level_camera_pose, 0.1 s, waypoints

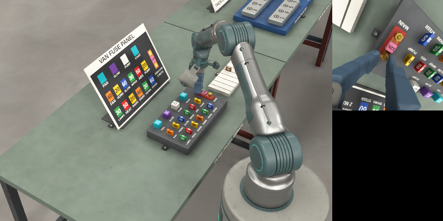R 146 1276 1551, -3 100 -9, -25 -10 -96, 20. Base. Camera 1346, 0 67 74, 100 0 0
R537819638497600491475490404020 B500500500

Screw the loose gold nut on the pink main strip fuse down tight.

R537819638498600490485490402014
